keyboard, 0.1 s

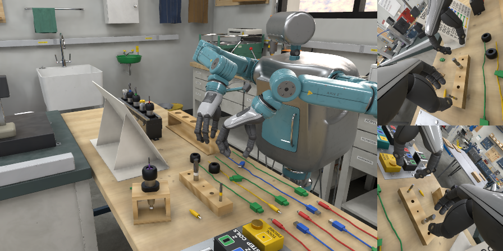R 61 351 874, 0 100 0, -58 0 -82, 31, tips 15 24 124, 24 69 125, 6 70 125. L 130 349 755, -1 100 0, 96 0 -27, 32, tips 15 -23 124, 24 -71 125, 6 -70 125. Base. Camera 521, 0 34 94, 100 0 0

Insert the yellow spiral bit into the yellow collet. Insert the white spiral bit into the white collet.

R> a10 f8 s5 x1 thumb 0 2 -1 L> a9 f13 s5 x3 thumb 0 4 0 index 0 -2 0 middle 0 -2 0
